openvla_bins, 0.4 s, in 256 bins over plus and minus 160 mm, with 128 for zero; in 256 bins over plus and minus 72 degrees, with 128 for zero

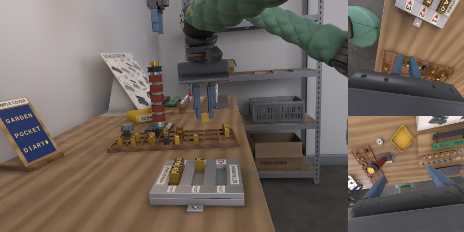R -57 -310 1063, 8 98 20, 10 -21 97, 110. L 72 -7 689, 7 98 21, -100 7 4, 17. Camera 234, -7 -98 -20

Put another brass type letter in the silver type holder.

128 128 127 128 128 128 255 114 147 52 128 133 129 0
